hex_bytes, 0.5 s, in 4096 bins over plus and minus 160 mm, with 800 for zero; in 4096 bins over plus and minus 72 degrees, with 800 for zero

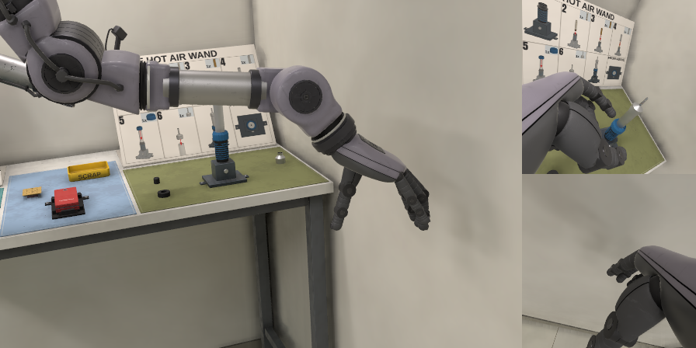R 145 364 894, 0 100 0, 100 0 5, 96, tips 15 -12 123, 26 105 124, 5 106 125, -16 106 122, -40 102 103. L -205 257 1402, 85 52 0, 11 -18 -98, 26, tips 15 -18 124, 23 -75 125, 5 -44 74, -11 -40 66, -27 -37 59. Base. Camera 477, -2 30 95, 100 7 0

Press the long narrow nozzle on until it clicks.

done
